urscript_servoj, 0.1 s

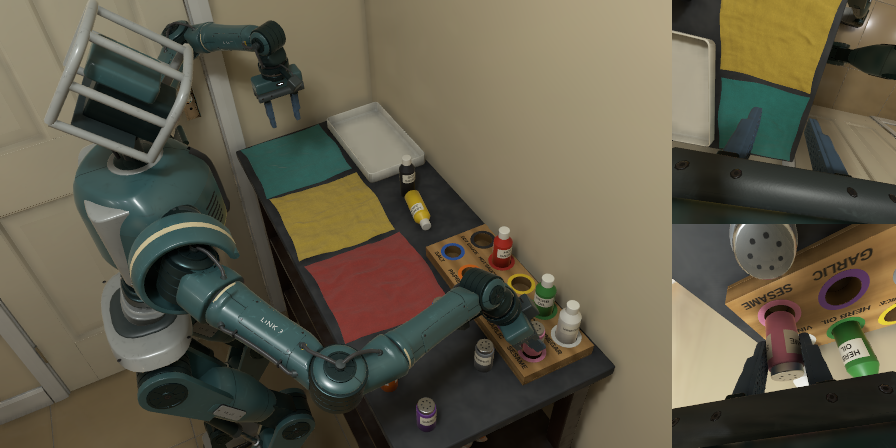R joints 63 60 -67 78 -120 59 -147, 609 -447 879, 52 -12 -84, 21 98 -1, 35. L joints 107 61 -86 119 -74 101 -30, 373 246 1056, 1 -1 -100, -100 -1 -1, 50. Torso joints 369. Base. Camera 89 -1001 1897, 21 69 -69, 92 -38 -11
servoj([1.1082, 1.0412, -1.1696, 1.3644, -2.0966, 1.0336, -2.5611]) # right
rq_move(174) # right
servoj([1.8725, 1.0702, -1.5057, 2.0844, -1.2849, 1.7713, -0.5150]) # left
rq_move(138) # left
set_torso([0.369])
set_base([0.000, 0.000, 0.0000])

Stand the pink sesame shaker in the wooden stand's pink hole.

servoj([1.0953, 1.0356, -1.1736, 1.3548, -2.1025, 1.0168, -2.5582]) # right
rq_move(185) # right
